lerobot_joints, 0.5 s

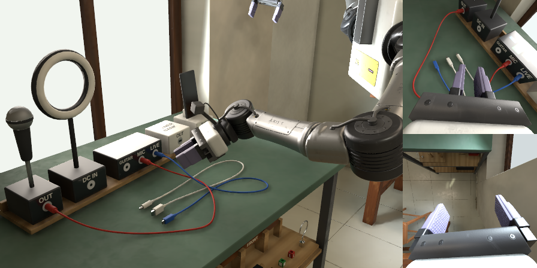R joints 37 113 -22 120 125 -71 138, 351 -448 359, 32 30 -90, 85 -51 13, 94. L joints 57 57 -74 110 10 -67 -97, 608 337 108, 84 22 -50, 27 -96 2, 22. Torso joints 252. Base. Camera 526 1212 529, 4 -92 -38, -100 -4 0
{"right_j1.pos": 37.2, "right_j2.pos": 112.5, "right_j3.pos": -22.2, "right_j4.pos": 120.4, "right_j5.pos": 124.8, "right_j6.pos": -71.0, "right_j7.pos": 137.8, "right_grip.pos": 100, "left_j1.pos": 57.2, "left_j2.pos": 57.0, "left_j3.pos": -73.6, "left_j4.pos": 109.8, "left_j5.pos": 10.3, "left_j6.pos": -66.8, "left_j7.pos": -96.6, "left_grip.pos": 23, "t1.pos": 251.8, "forward.pos": 0.0, "left.pos": 0.0, "turn_left.pos": 0.0}

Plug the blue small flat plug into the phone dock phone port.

{"right_j1.pos": 37.2, "right_j2.pos": 112.6, "right_j3.pos": -22.3, "right_j4.pos": 120.5, "right_j5.pos": 124.8, "right_j6.pos": -71.0, "right_j7.pos": 137.8, "right_grip.pos": 100, "left_j1.pos": 52.6, "left_j2.pos": 57.8, "left_j3.pos": -68.8, "left_j4.pos": 107.3, "left_j5.pos": 9.0, "left_j6.pos": -74.4, "left_j7.pos": -80.5, "left_grip.pos": 23, "t1.pos": 251.8, "forward.pos": 0.0, "left.pos": 0.0, "turn_left.pos": 0.0}
